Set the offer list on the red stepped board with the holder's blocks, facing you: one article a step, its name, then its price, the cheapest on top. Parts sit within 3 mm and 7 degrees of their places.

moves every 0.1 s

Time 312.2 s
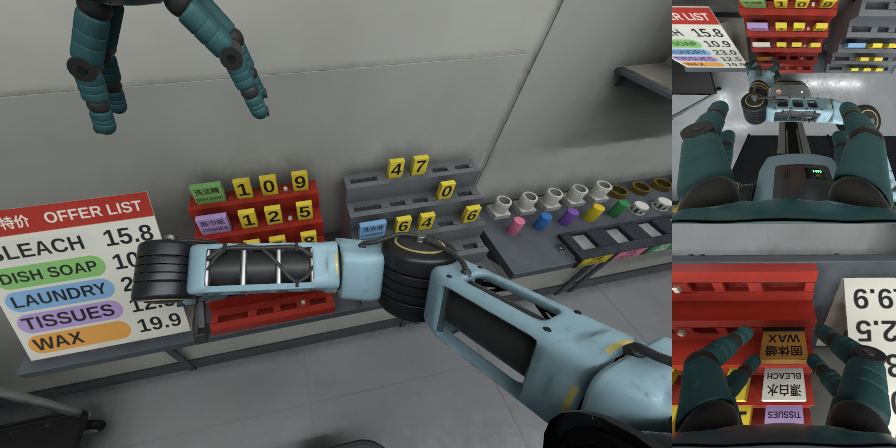C549 R447628319491591541402500479064t518460631i519540631m481534631r481465631e528584299 L467535315500600500598500521111t519566631i519434631m481434631r481566631e426495252 E489549

R501507499
R501505499
R501503499
hold
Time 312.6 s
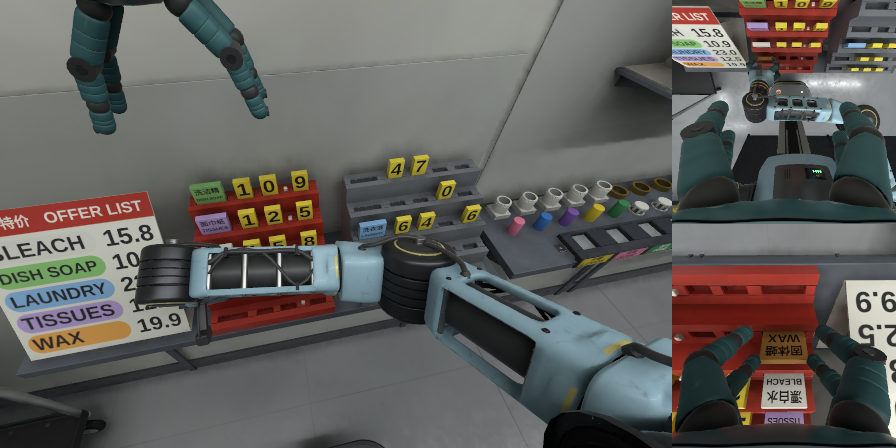C549 R447630319491591542402500479064t518460631i519540631m481534631r481465631e528584298 L467535315500600500598500521111t519566631i519434631m481434631r481566631e426495252 E489549

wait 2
Rm500512500r500490500
Rm500515499r500485499
Rm500515499r500485499
Rm500511499
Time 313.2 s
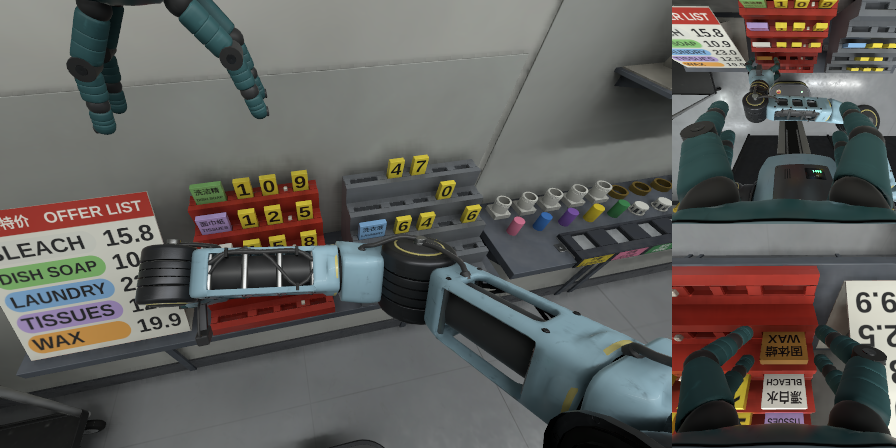C549 R447630319491591542402500479064t518460631i519540631m481546631r481454631e528585298 L467535315500600500598500521111t519566631i519434631m481434631r481566631e426495252 E489549

Rm500501500r500499500
Rm500497501r500504501
Rm500495501
hold
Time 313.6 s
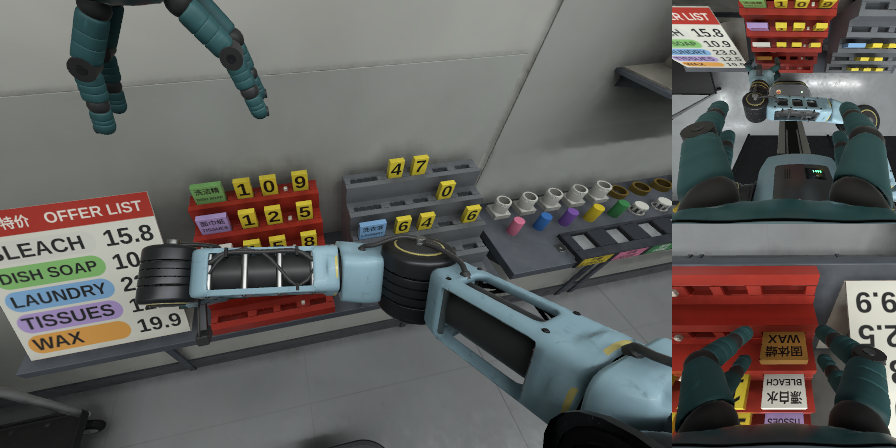C549 R447630319491591541402500479064t518460631i519540631m481546631r481454631e528585298 L467535315500600500598500521111t519566631i519434631m481434631r481566631e426495252 E489549

Rm500498500r500502500
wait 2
R501492499498501500500t500502500i500497500m500495500r500505500
R503484497496501500500
R509476493m500495500r500505500
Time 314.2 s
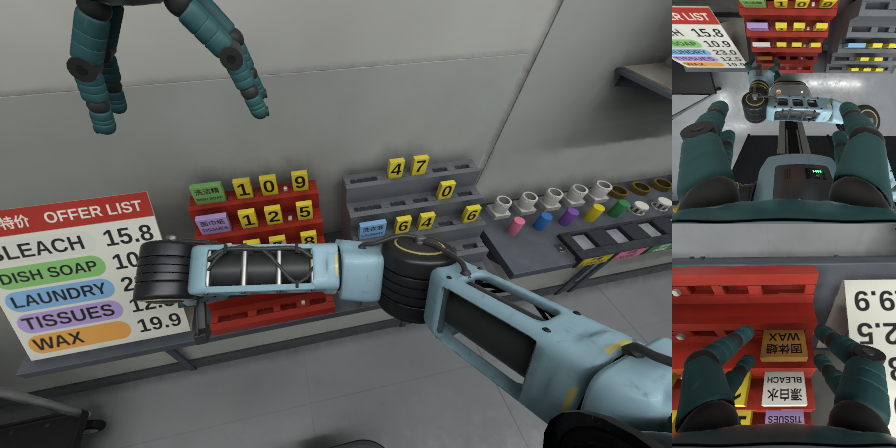C549 R447628319492591540402500480061t518461631i519539631m481542631r481458631e528584299 L467535315500600500598500521111t519566631i519434631m481434631r481566631e426495252 E489549

R518472491t500502500i500498500m500498500r500502500
R534478493t500506500i500492500m500493500r500507500
R551488499t500500501i500500499m500498500r500502500
R563498504t500499500i500501500
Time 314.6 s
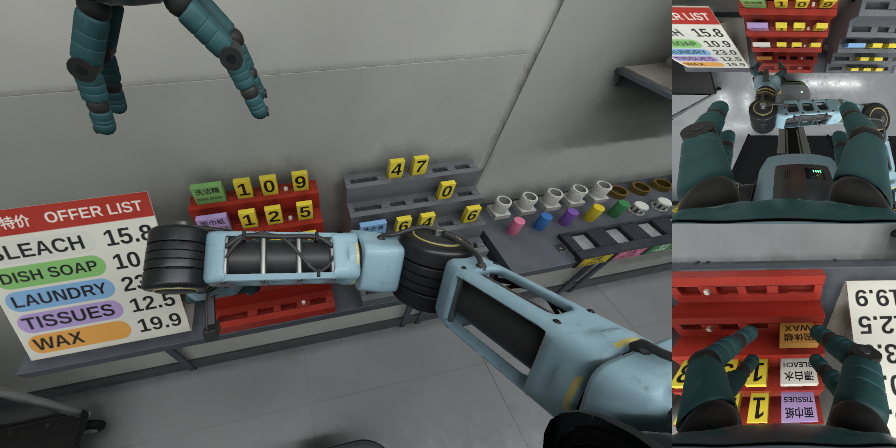C549 R456621317491592538402499480053t518465631i519534631m481537631r481463631e535584302 L467535315500600500598500521111t519566631i519434631m481434631r481566631e426495253 E489549

R570503507t500497500
R573506508e568505509
R573506508e571503504
R573506508
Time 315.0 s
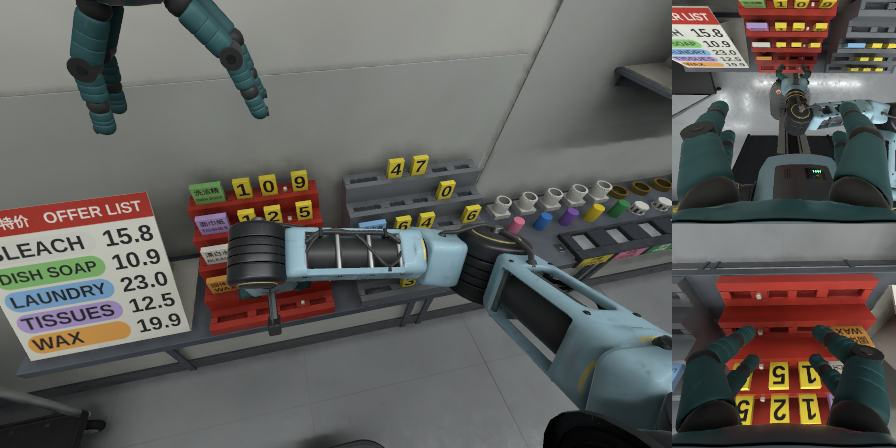C549 R477622320491592539402499479059t518462631i519537631m481537631r481463631e557587306 L467535315500600500598500521111t519566631i519434631m481434631r481566631e426495252 E489549

R573506508
R573507508
R573507508
R573507508
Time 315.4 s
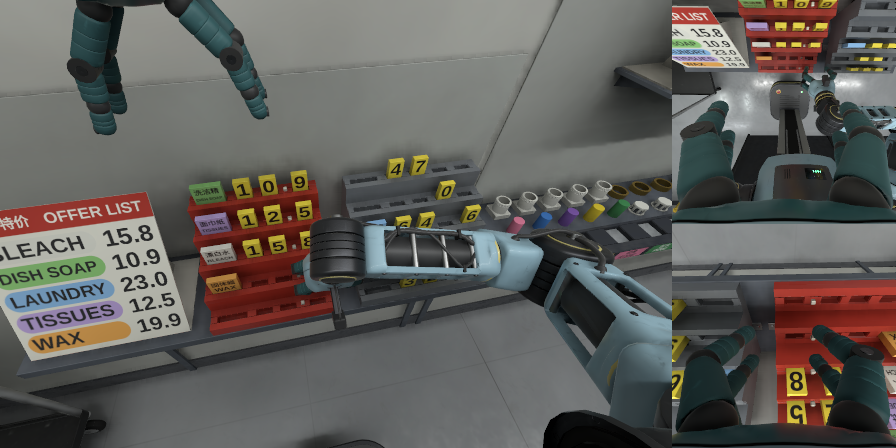C549 R497624322491592538402499480059t518462631i519537631m481538631r481463631e580587302 L467535315500600500598500521111t519566631i519434631m481434631r481566631e426495252 E489549

R573507508
R573506508
R572506508
R572505508
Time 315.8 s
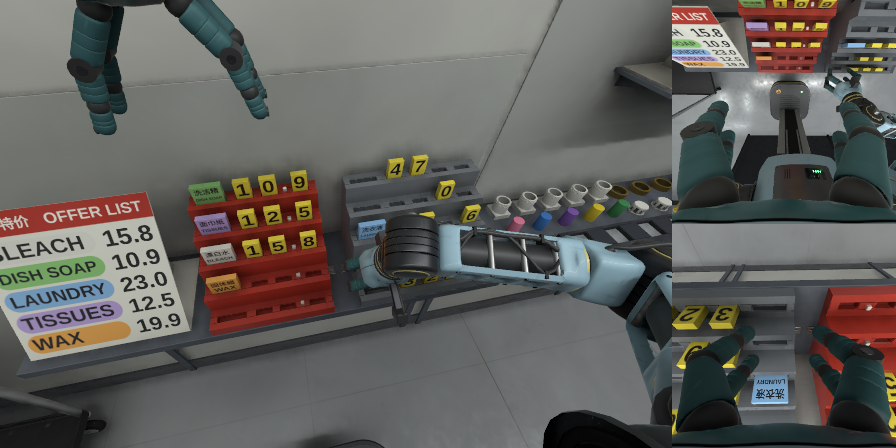C549 R523627326491592538402499480059t518462631i519537631m481538631r481463631e603580291 L467535315500600500598500521111t519566631i519434631m481434631r481566631e425495252 E489549

R571505508
R571505508500500499500
R571506508
R570505508
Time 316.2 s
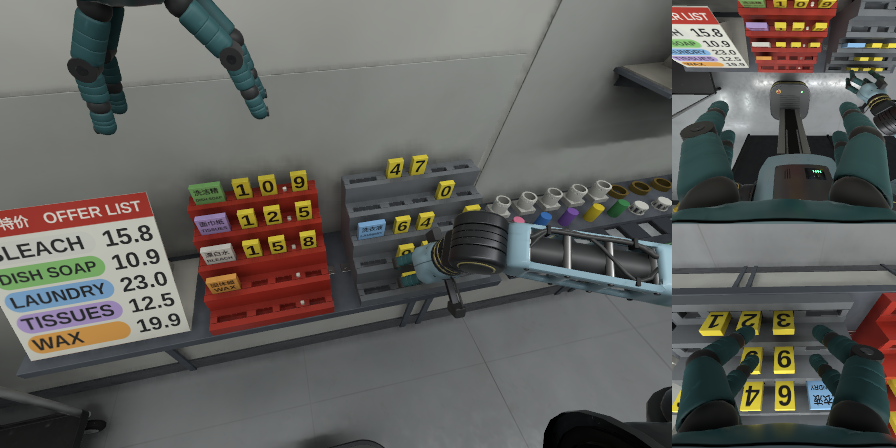C549 R546629329491592538402499480059t518462631i519537631m481538631r481462631e619567276 L467535315500600500598500521111t519566631i519434631m481434631r481566631e425495253 E489549

R568505508
R563506508
R555509509
R539517510
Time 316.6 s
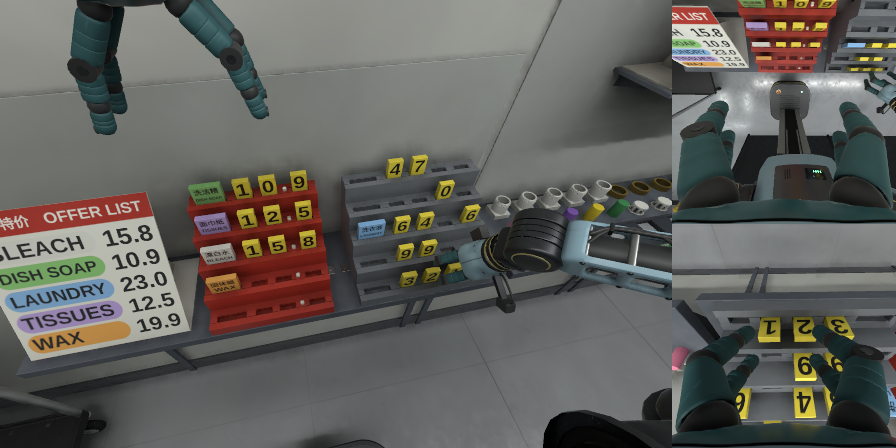C549 R566631332491592538402499480059t518462631i519537631m481538631r481462631e625554264 L467535316500600500598500521111t519566631i519434631m481434631r481566631e425495253 E489549

R524524510
R511527508
R504525505
R500519501
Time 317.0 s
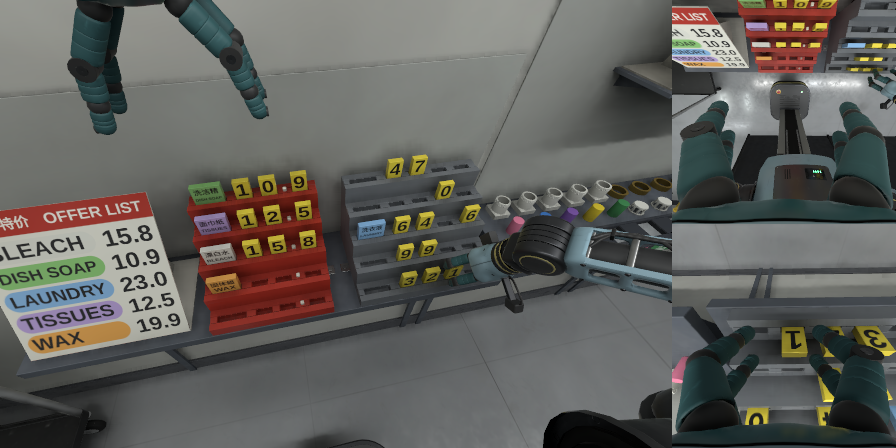C549 R573639335491592538402499480059t518462631i519537631m481538631r481462631e625556264 L467535316500600500598500521111t519566631i519434631m481434631r481566631e425495253 E489549

R499512499
R499506499
hold
hold
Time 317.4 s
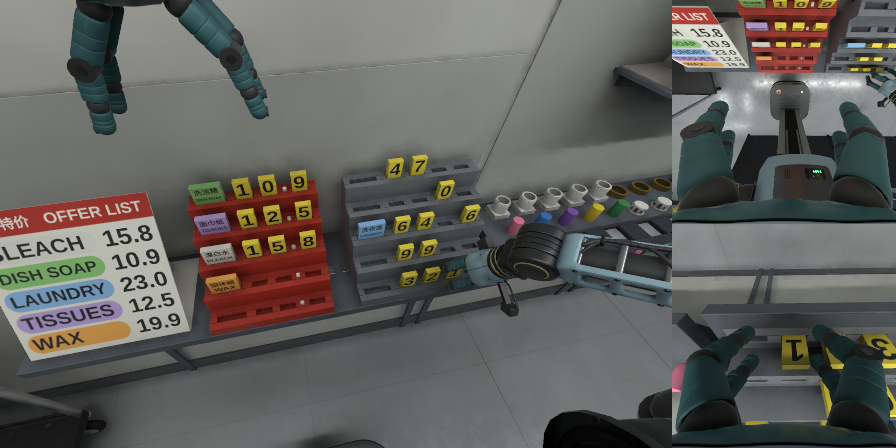C549 R573643335492592538402500480059t518462631i519537631m481538631r481462631e624557265 L467535316500600500598500521111t519566631i519434631m481434631r481566631e425495253 E489549

R499500499
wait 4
R498499498
hold
hold
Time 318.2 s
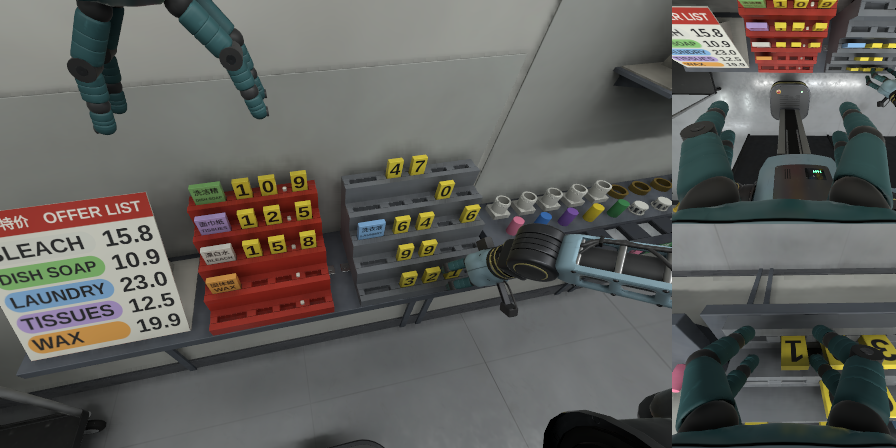C549 R572643335492592538402500480059t518462631i519537631m481538631r481462631e624557265 L467535316500600500598500521111t519566631i519434631m481434631r481566631e425495253 E489549

R498499499
hold
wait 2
Rm500495500r500512500
Rr500507502
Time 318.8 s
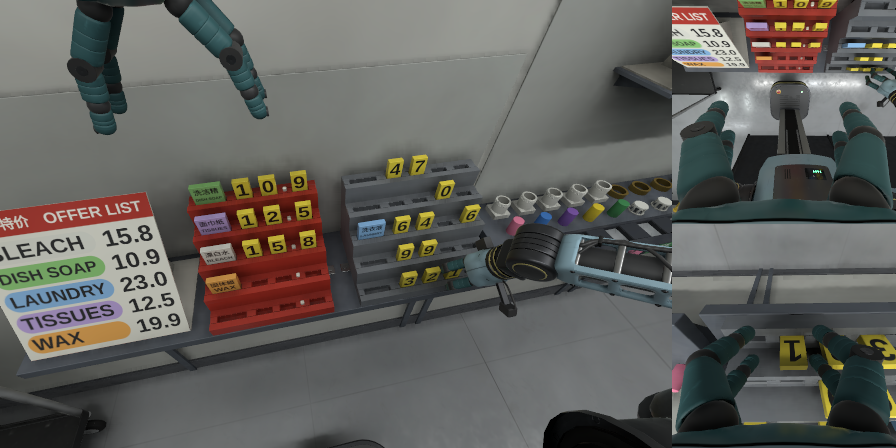C549 R572643335492592538402500480059t518462631i519537631m481537631r481464631e624558265 L467535316500600500598500521111t519566631i519434631m481434631r481566631e425495253 E489549

Rr500507502
Rr500507501
R500499499r500509500
Rr500510500
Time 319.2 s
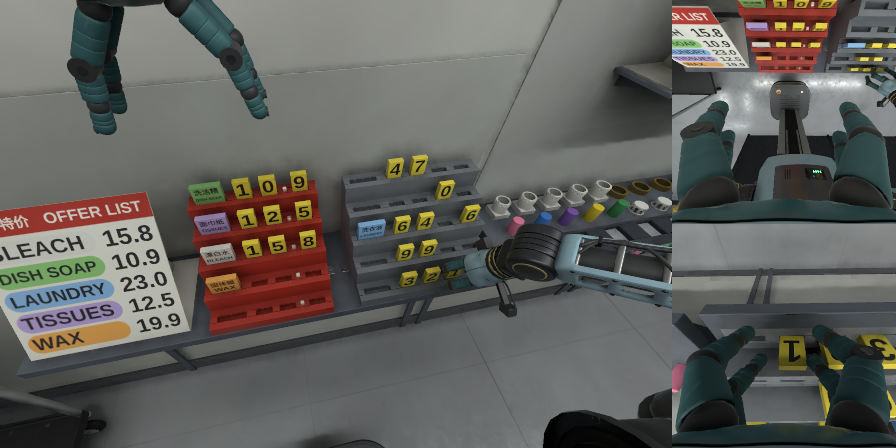C549 R572643335492592538402500480059t518462631i519537631m481533631r481474633e624558265 L467535316500600500598500521111t519566631i519434631m481434631r481566631e425495253 E489549

Rr500510500
Rr500510499
Rr500510499
Rr500510498
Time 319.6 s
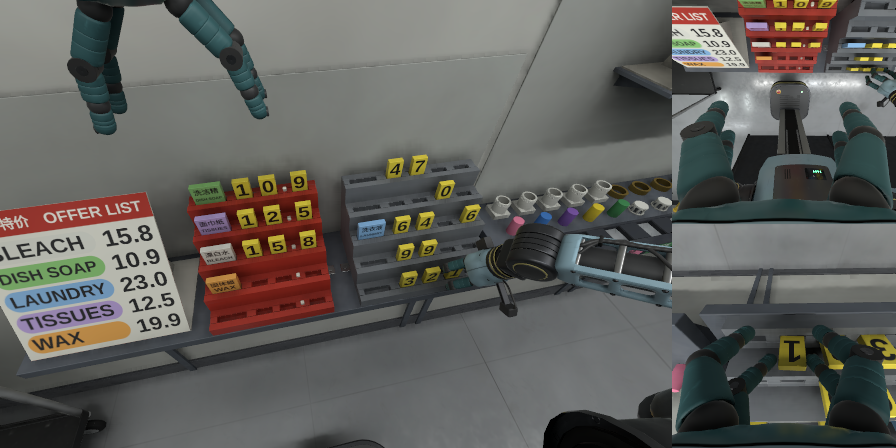C549 R572643335492592538402500480059t518462631i519537631m481533631r481485632e624558265 L467535316500600500598500521111t519566631i519434631m481434631r481566631e425495253 E489549

hold
Rr500507498
Rm500497500r500510498
Rm500495499r500511497
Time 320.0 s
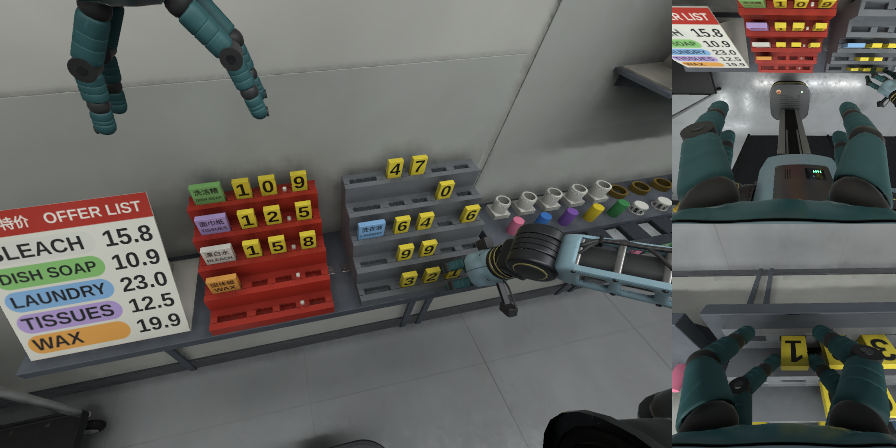C549 R572643335492592538402500480059t518462631i519537631m481535631r481490632e624558265 L467535316500600500598500521111t519566631i519434631m481434631r481566631e425495253 E489549

Rm500493499r500511496
Rm500490498r500511495
Rm500488498
hold
hold
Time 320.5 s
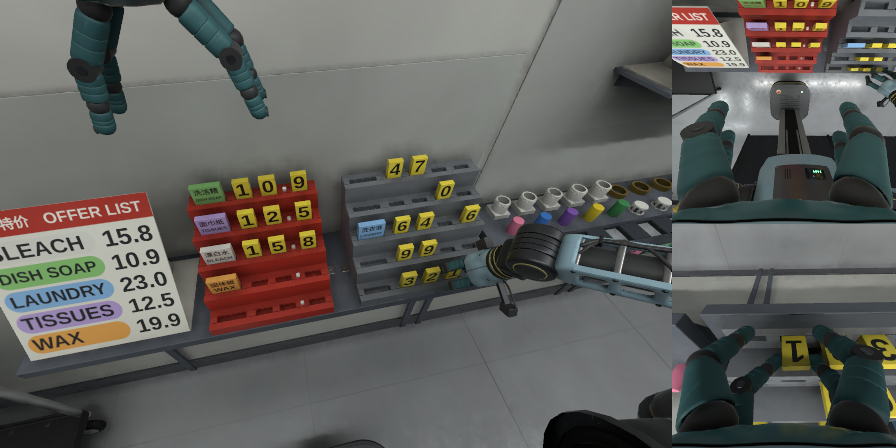C549 R572643335492592538402500480059t518462631i519537631m481535631r481492632e624558265 L467535316500600500598500521111t519566631i519434631m481434631r481566631e425495253 E489549

R499493499
R499486498
R500473495
R499463491
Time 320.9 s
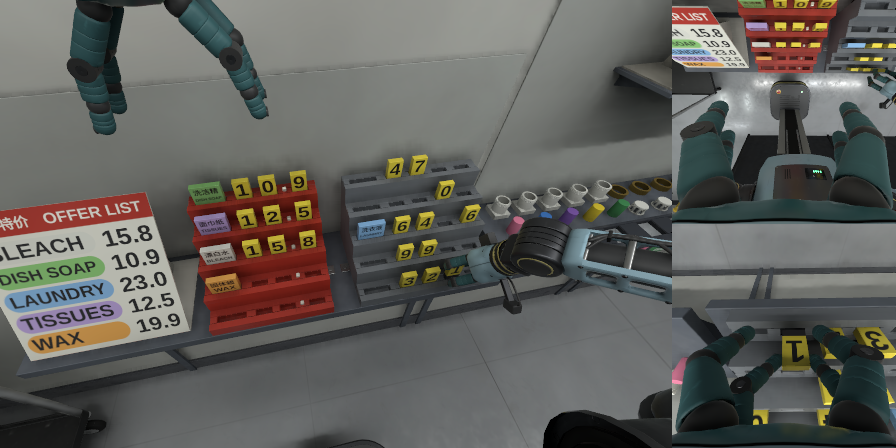C549 R572638335492592538402500480059t518462631i519537631m481535631r481492632e625556264 L467535315500600500598500521111t519566631i519434631m481434631r481566631e425495252 E489549

R493459482
R483462475
R465471475
R448480480
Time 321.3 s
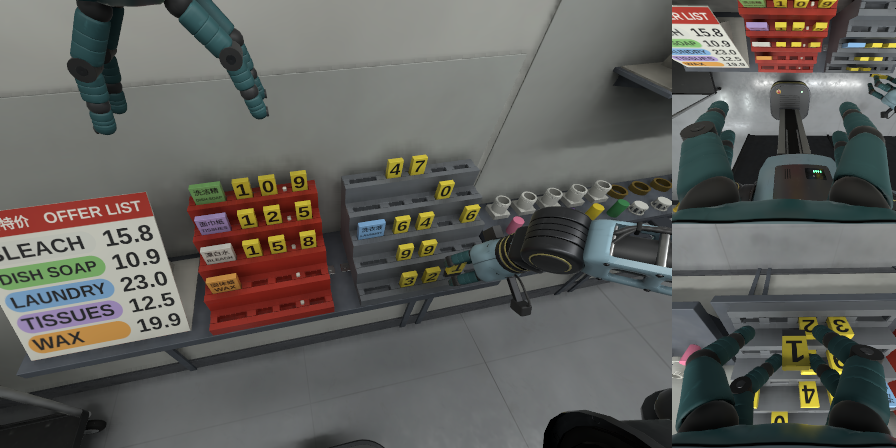C549 R566627328492592538402500480059t518462631i519537631m481535631r481492632e626550260 L467535316500600500598500521111t519566631i519434631m481434631r481566631e425495253 E489549

R435487487
R429490490e479549551
R426491491e469552558
R426491491
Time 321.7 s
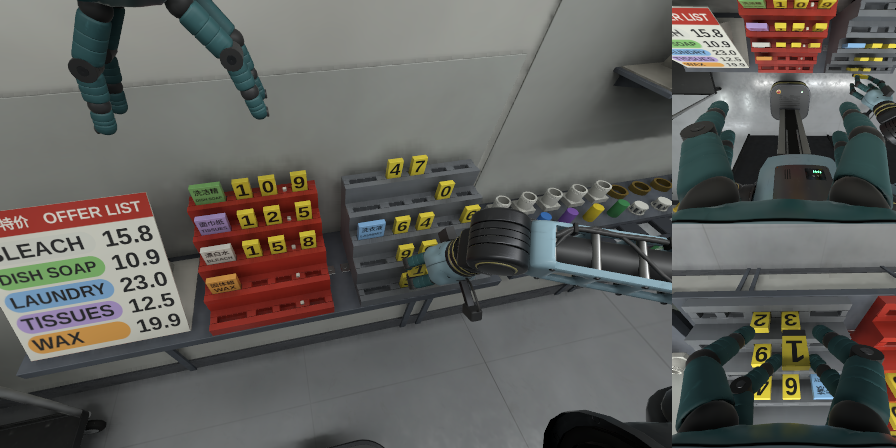C549 R547624325492592538402500480059t518462631i519537631m481535631r481492632e621564274 L467535316500600500598500521111t519566631i519434631m481434631r481566631e425495253 E489549

R425491491
R425491491
R425492491
R425492491
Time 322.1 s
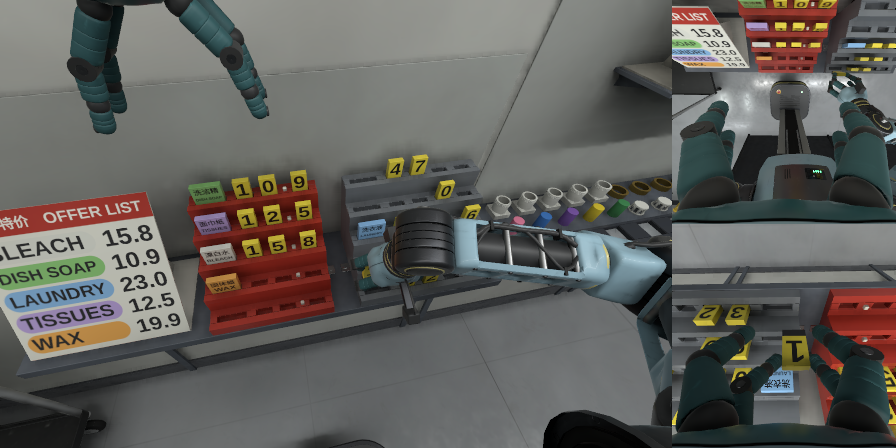C549 R520621323492592538402500480059t518462631i519537631m481535631r481492632e603579292 L467535315500600500598500521111t519566631i519434631m481434631r481566631e425495253 E489549

R425492490
R425491490
R426491490
R426492490
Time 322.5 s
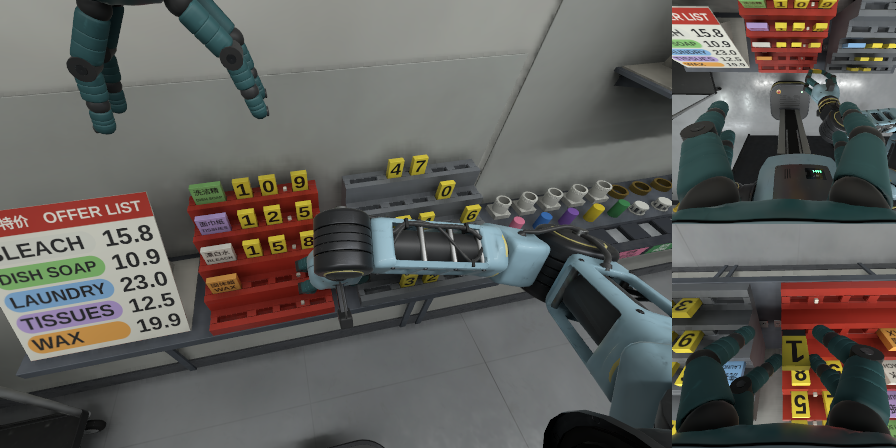C549 R497619320493592538402500480059t518462631i519537631m481535631r481492632e578585304 L467535315500600500598500521111t519566631i519434631m481434631r481566631e426495252 E489549

R426492490
R427494492e427494507
R433499499
R443507507
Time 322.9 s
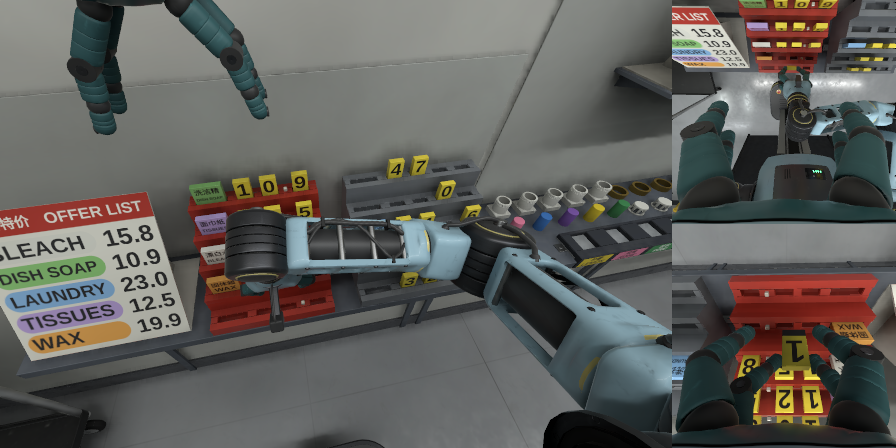C549 R474618319493592538402501480059t518462631i519537631m481535631r481492632e554585307 L467535315500600500598500521111t519566631i519434631m481434631r481566631e426495252 E489549

R460516514
R476523516
R490523513
R497519508
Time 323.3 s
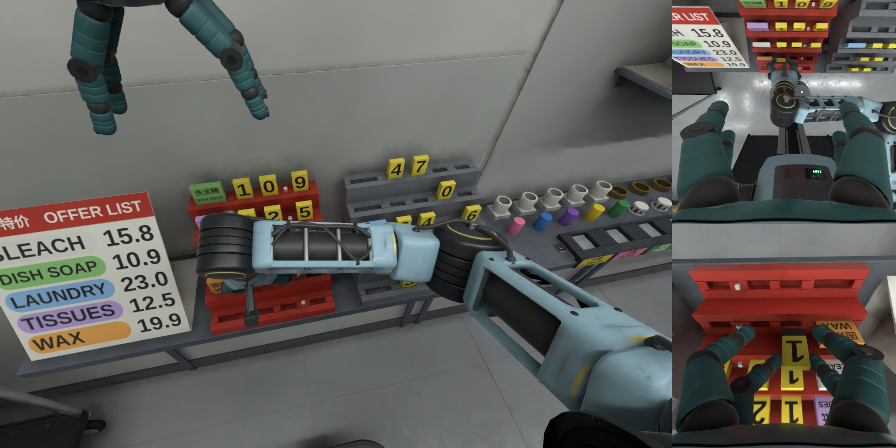C549 R466624323493592538402501480059t518462631i519537631m481535631r481492632e545585305 L467535315500600500598500521111t519566631i519434631m481434631r481566631e426495252 E489549

R500512504
hold
hold
hold
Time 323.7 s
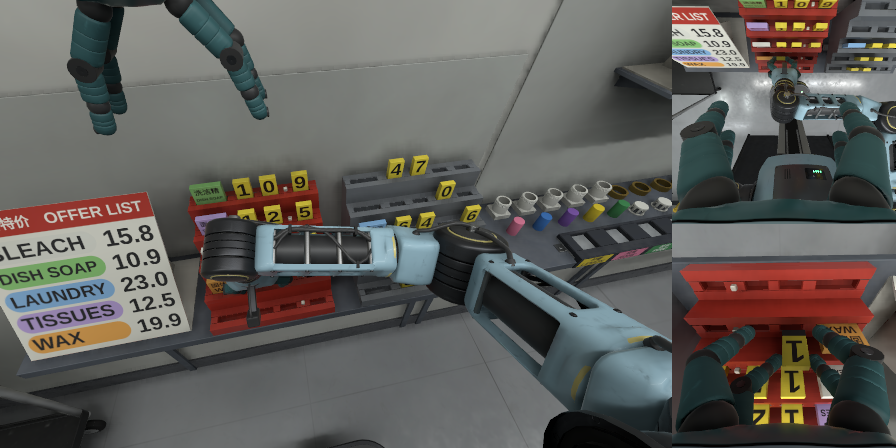C549 R466627324492592538402500480059t518462631i519537631m481535631r481492632e546586305 L467535315500600500598500521111t519566631i519434631m481434631r481566631e426495252 E489549

R501500499
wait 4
R502500499
hold
hold
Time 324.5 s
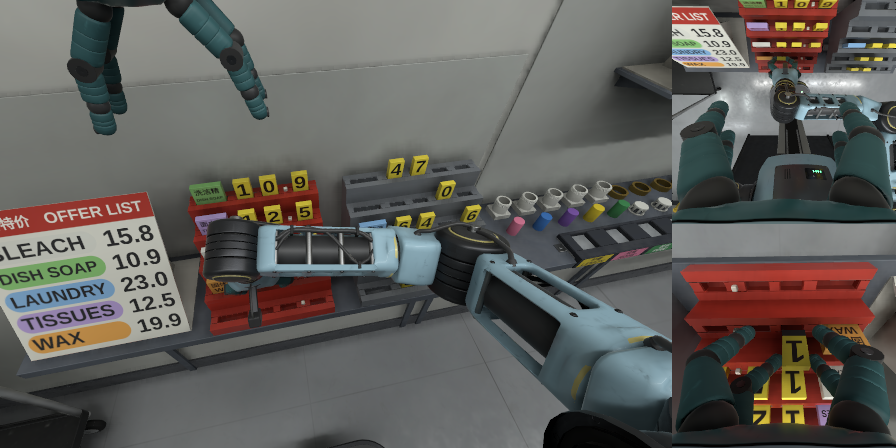C549 R466627324492592538402500480059t518462631i519537631m481535631r481492632e546586305 L467535315500600500598500521111t519566631i519434631m481434631r481566631e426495252 E489549

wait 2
R501500500
R501502500
R502504500
R501505500
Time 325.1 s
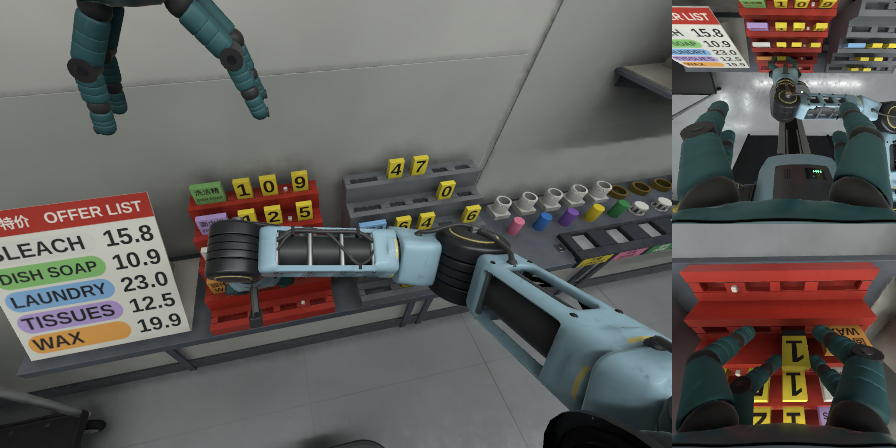C549 R466628324492592538402500480059t518462631i519537631m481535631r481492632e546586305 L467535315500600500598500521111t519566631i519434631m481434631r481566631e426495252 E489549

R501506499
R501507499
R501507499
R501507499
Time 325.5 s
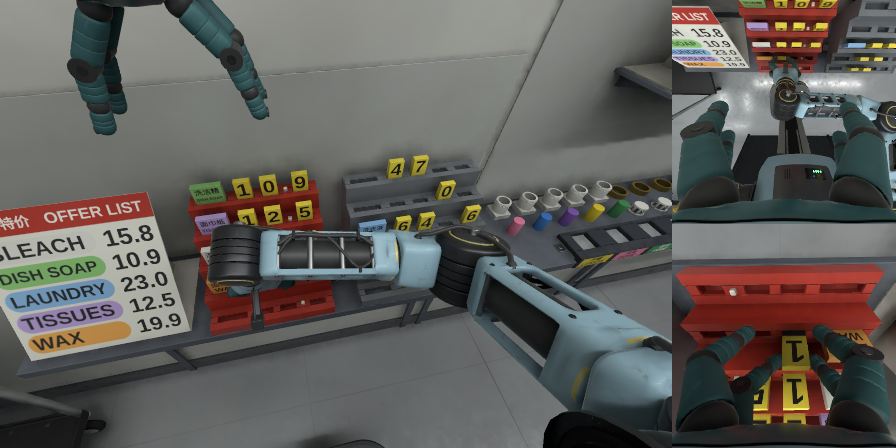C549 R466630324492592538402500480059t518462631i519537631m481535631r481492632e547587304 L467535315500600500598500521111t519566631i519434631m481434631r481566631e426495252 E489549

R501507499
R501507499
hold
hold
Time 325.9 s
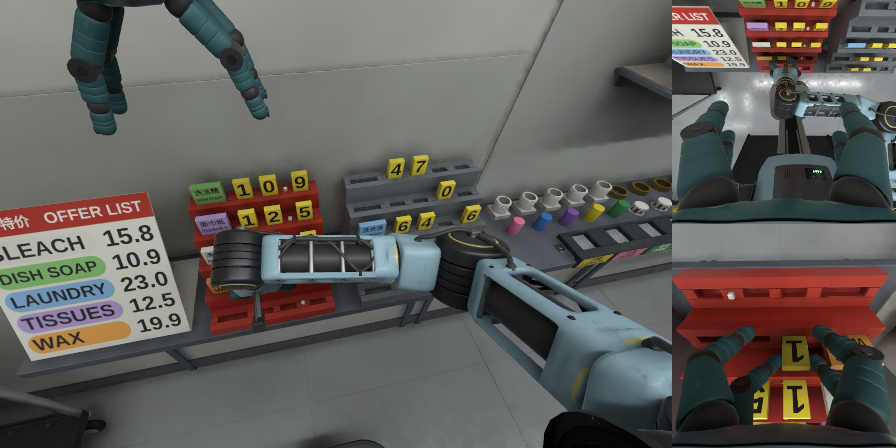C549 R466632324492592538402500480059t518462631i519537631m481535631r481492632e547588304 L467535315500600500598500521111t519566631i519434631m481434631r481566631e426495252 E489549

hold
Rm500503500r500497500
Rm500506500r500493499
Rm500508500r500494499
Rr500493499
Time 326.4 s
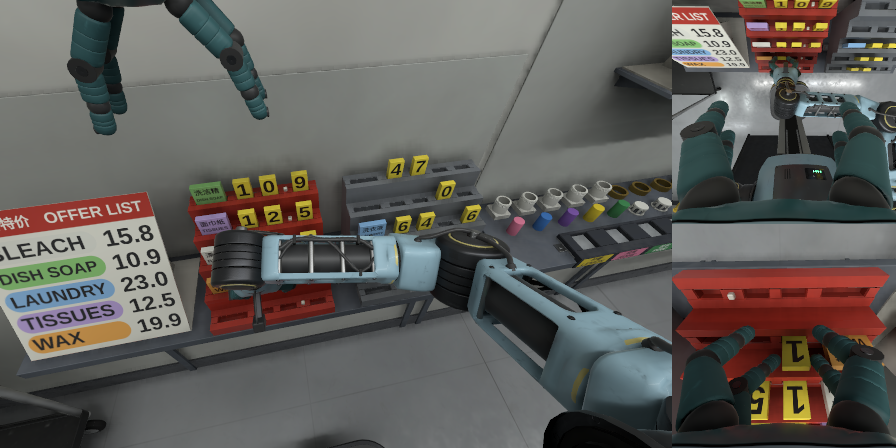C549 R466632324492592538402500480059t518462631i519537631m481540631r481487631e547588304 L467535315500600500598500521111t519566631i519434631m481434631r481566631e426495252 E489549

Rm500501500r500497500
Rm500497500
Rm500495500r500501501
Rm500496500
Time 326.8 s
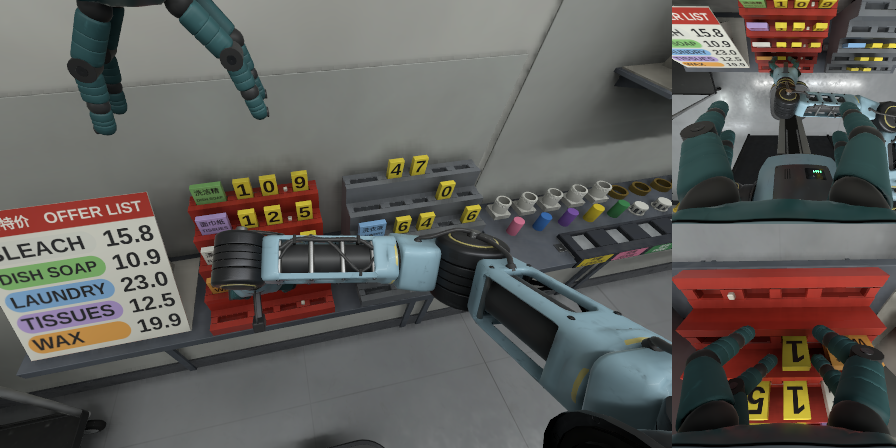C549 R467632324492592538402500480059t518462631i519537631m481539631r481485631e547588304 L467535315500600500598500521111t519566631i519434631m481434631r481566631e426495252 E489549

Rm500498500
hold
Rm500501500
Rr500500499
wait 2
R500493499r500499500
R501485498
R506474494
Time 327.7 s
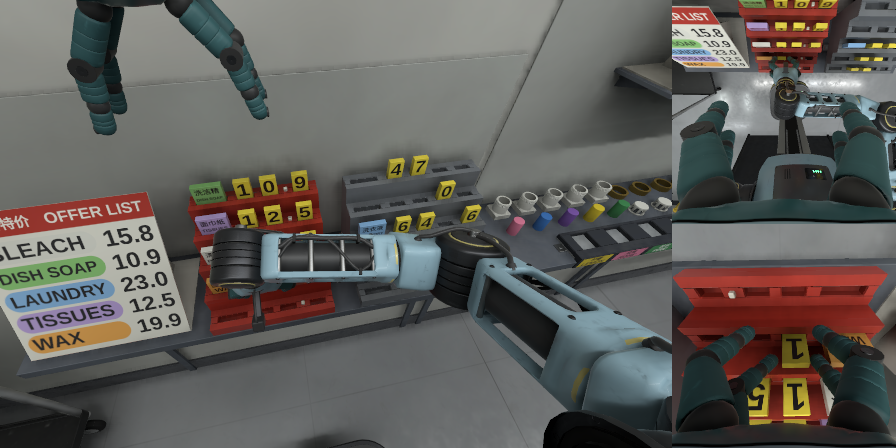C549 R467631324492592538402500480059t518462631i519537631m481539631r481485631e547587304 L467535315500600500598500521111t519566631i519434631m481434631r481566631e426495252 E489549

R515467491
R532472494
R549481501
R562491508
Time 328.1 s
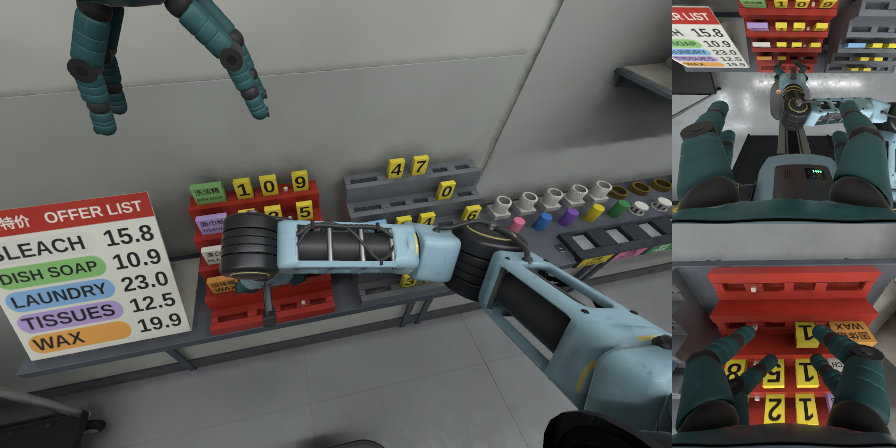C549 R475622323491592539402499480059t518462631i519537631m481539631r481485631e554586306 L467535315500600500598500521111t519566631i519434631m481434631r481566631e426495252 E489549

R569495512
R572498514
R572499514
R572499514
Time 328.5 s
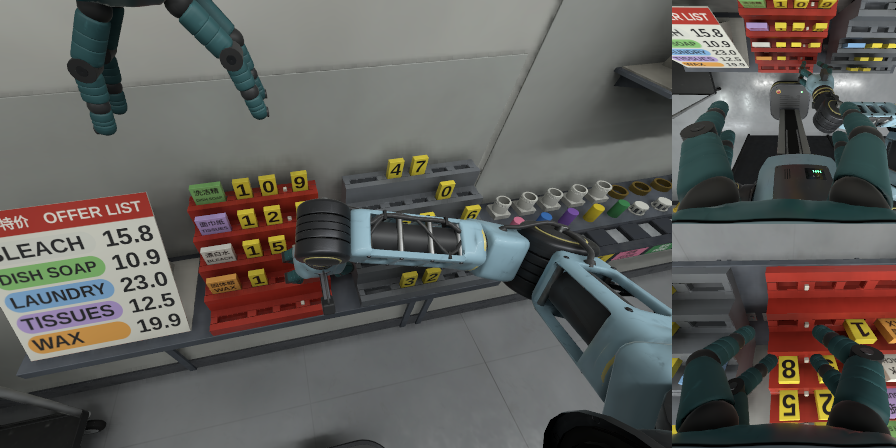C549 R496621327491592538402499479059t518462631i519537631m481539631r481485631e576585304 L467535315500600500598500521111t519566631i519434631m481434631r481566631e425495252 E489549

R572499514
R573499514e568478472
R573499514
R572499514
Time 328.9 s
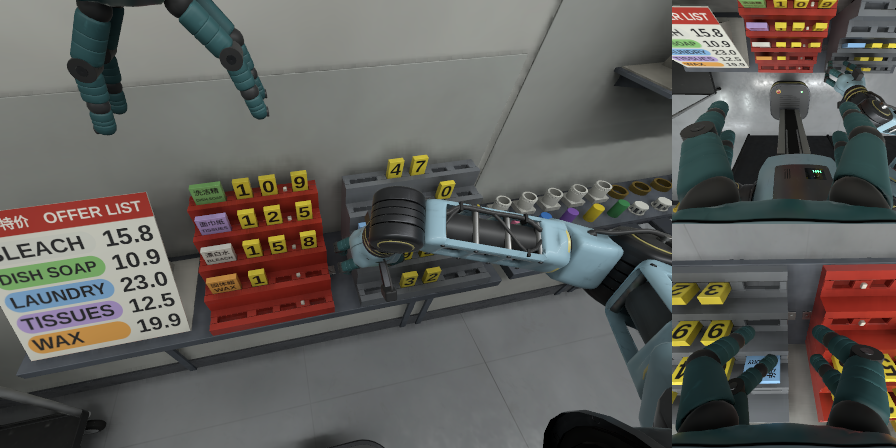C549 R516621331491592538402499479059t518462631i519537631m481539631r481485631e598579296 L467535315500600500598500521111t519566631i519434631m481434631r481566631e425495252 E489549

R571498514
R570498514
R568498513
R563500514500500499500
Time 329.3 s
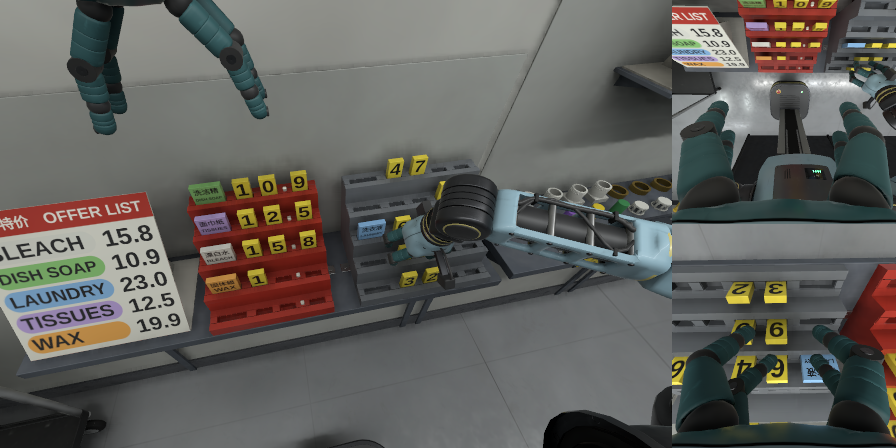C549 R541620337491592538402499480059t518462631i519537631m481539631r481485631e615569282 L467535315500600500598500521111t519566631i519434631m481434631r481566631e425495253 E489549

R555504514
R540512514
R524521512
R511525509
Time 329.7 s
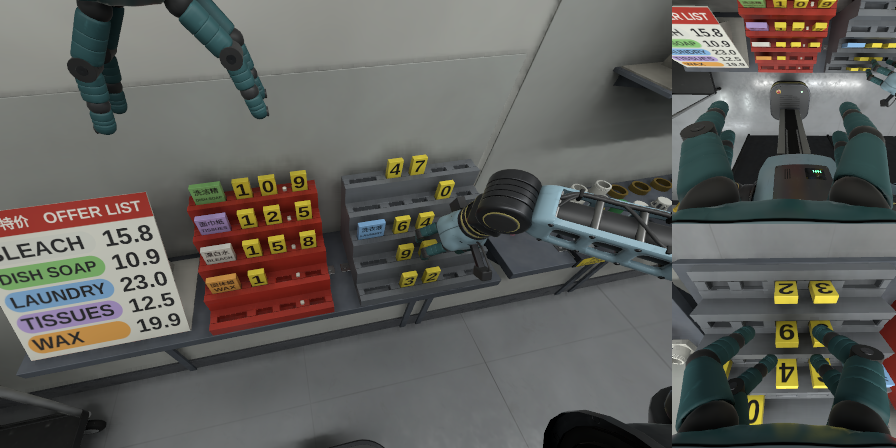C549 R556624342492592538402499479059t518462631i519537631m481539631r481485631e620563275 L467535316500600500598500521111t519566631i519434631m481434631r481566631e425495253 E489549

R504525505
R501519502
R500513500
hold
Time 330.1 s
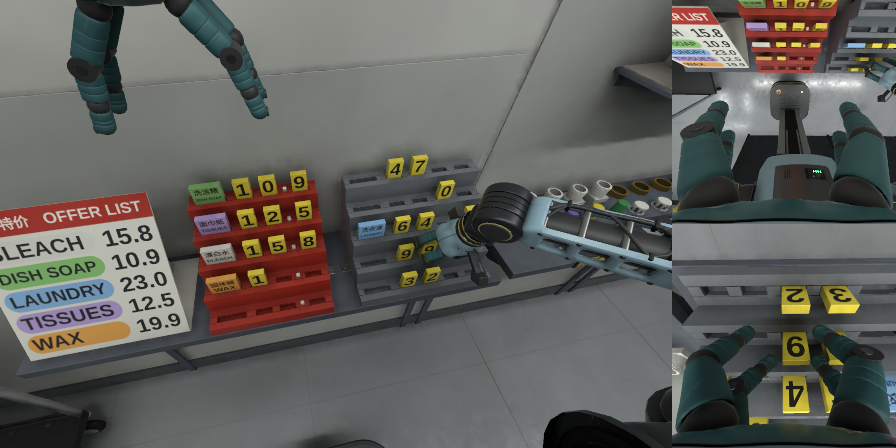C549 R557631343492592538402500480059t518462631i519537631m481539631r481485631e620565275 L467535315500600500598500521111t519566631i519434631m481434631r481566631e425495252 E489549

hold
hold
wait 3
R499499498
R498499498
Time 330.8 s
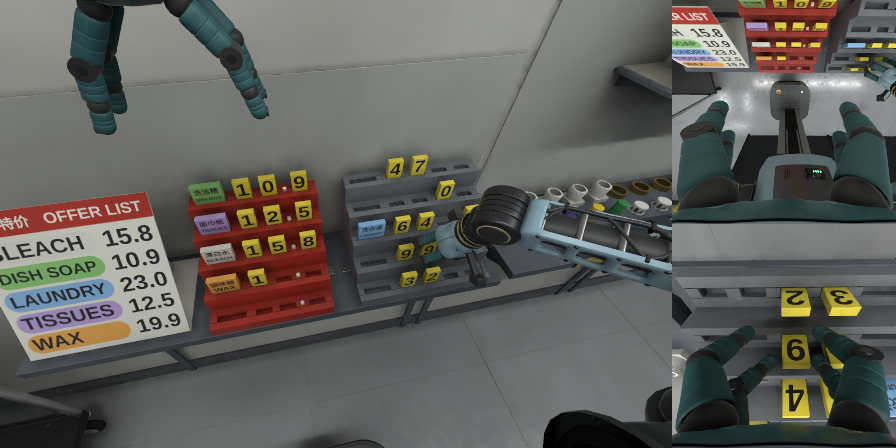C549 R557632343492592538402500480059t518462631i519537631m481539631r481485631e620566275 L467535315500600500598500521111t519566631i519434631m481434631r481566631e425495253 E489549

hold
hold
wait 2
Rm500494500r500507500
hold
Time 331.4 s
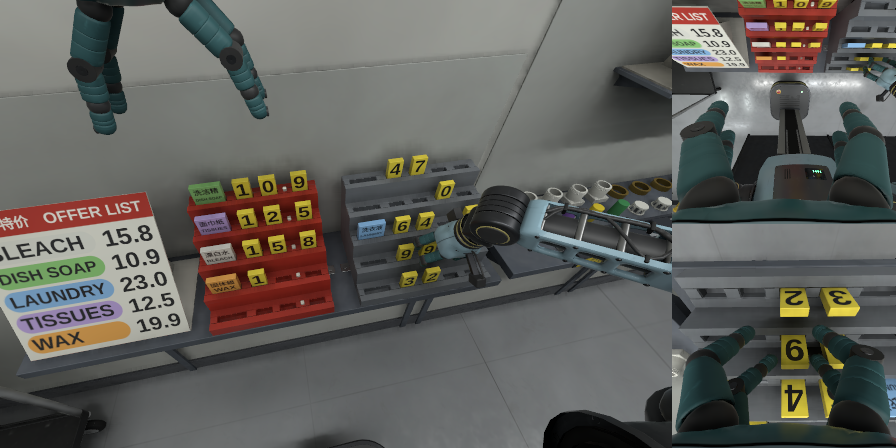C549 R557632343492592538402500480059t518462631i519537631m481538631r481485631e620566275 L467535315500600500598500521111t519566631i519434631m481434631r481566631e425495253 E489549

hold
Rr500504500
Rm500495500r500506500
Rm500493500r500508499
Rm500491499r500509498
Rm500489498r500510496
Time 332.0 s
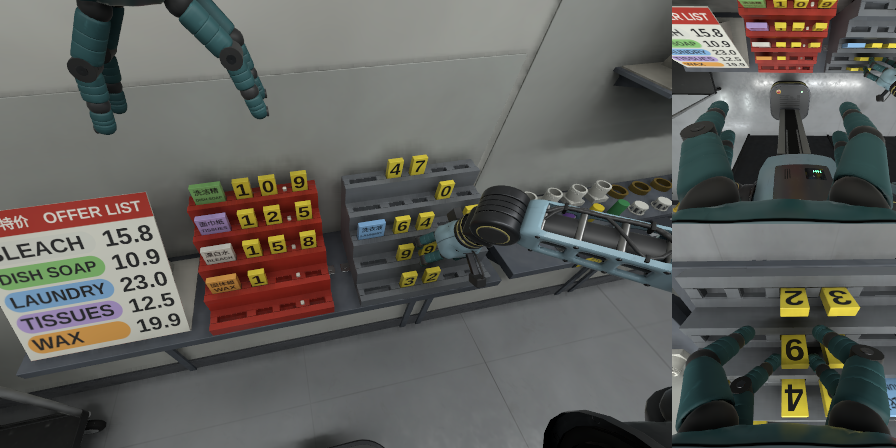C549 R557631343492592538402500480059t518462631i519537631m481535631r481491633e620566275 L467535315500600500598500521111t519566631i519434631m481434631r481566631e425495253 E489549

Rm500488498
Rm500487498r500508496
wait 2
R499494499
R500487499
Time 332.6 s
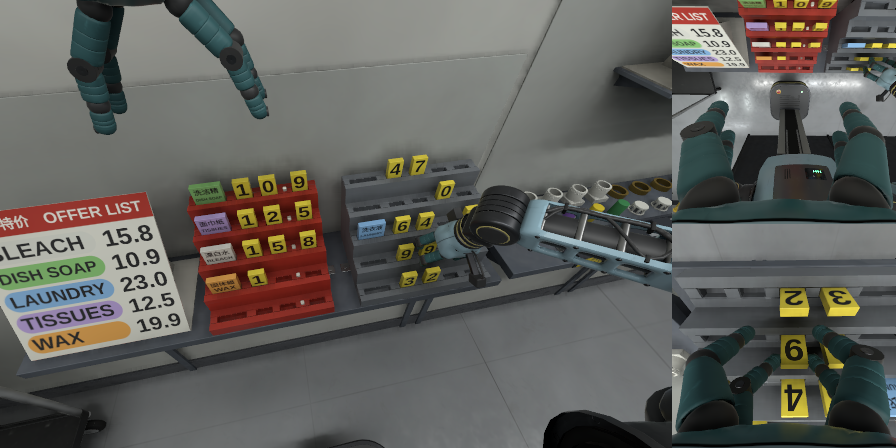C549 R557631343492592538402500480059t518462631i519537631m481534631r481490632e620566275 L467535315500600500598500521111t519566631i519434631m481434631r481566631e425495253 E489549

R500475496
R499465492
R495461482
R486462474
